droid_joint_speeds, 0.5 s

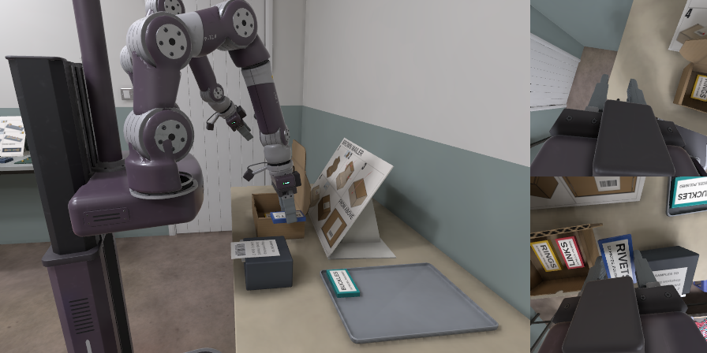R joints -22 7 54 99 -29 13 60, 377 -85 115, 18 -5 -98, -17 -99 2, 51. L joints 26 -13 32 135 1 -20 -38, 381 345 277, 64 31 -70, -4 -90 -44, 36. Torso joints 748. Base. Camera 69 -793 459, 31 91 -29, 95 -32 0

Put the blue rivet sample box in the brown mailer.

[-0.53, 0.40, -0.20, -0.53, 0.23, 0.38, 0.30, 0.55, 0.00, 0.00, 0.00, 0.00, 0.00, 0.00, 0.00, 0.62, 0.000, 0.000, 0.000, 0.000]
